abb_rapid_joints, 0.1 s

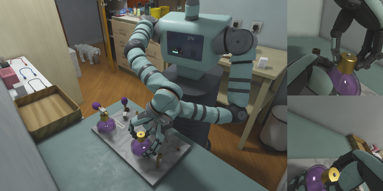R joints 100 1 -85 47 111 -126 169, 553 56 102, -2 -1 -100, 51 -86 0, 24, tips 11 18 104, 18 56 106, 3 55 105. L joints 29 20 -41 106 -2 -81 152, 552 64 47, 65 -54 -53, -64 -77 0, 75, tips 13 10 103, 18 -77 106, 3 -78 106. Torso joints 226. Base. Camera 897 349 591, -65 -51 -57, -59 81 -4
T_ROB_R: MoveAbsJ [100.0,0.6,-85.3,46.8,110.8,-126.3,169.4], vmax, fine, tool0;
T_ROB_R: g_MoveTo 24.4;
T_ROB_R: Set_thumb [10.8,18.2,104.3];
T_ROB_R: Set_index [18.2,55.8,105.8];
T_ROB_R: Set_middle [3.2,54.7,105.3];
T_ROB_L: MoveAbsJ [29.1,19.5,-40.6,106.3,-1.7,-81.4,151.5], vmax, fine, tool0;
T_ROB_L: g_MoveTo 75.5;
T_ROB_L: Set_thumb [12.5,10.2,102.9];
T_ROB_L: Set_index [17.6,-77.3,106.0];
T_ROB_L: Set_middle [3.5,-78.5,105.6];
Set_torso [225.6];
Set_base [0.0,0.0,0.0];

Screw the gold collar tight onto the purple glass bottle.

T_ROB_R: MoveAbsJ [100.0,0.8,-85.3,47.2,110.9,-126.4,169.4], vmax, fine, tool0;
T_ROB_R: g_MoveTo 9.5;
T_ROB_R: Set_thumb [14.9,38.0,99.2];
T_ROB_R: Set_index [17.1,41.8,101.6];
T_ROB_R: Set_middle [3.3,46.8,102.4];
T_ROB_L: MoveAbsJ [29.2,19.4,-40.8,106.0,-1.9,-81.2,151.7], vmax, fine, tool0;
T_ROB_L: g_MoveTo 60.6;
T_ROB_L: Set_thumb [12.8,-15.3,106.1];
T_ROB_L: Set_index [16.8,-57.5,104.7];
T_ROB_L: Set_middle [4.7,-67.8,105.2];
Set_base [0.2,0.1,0.0];
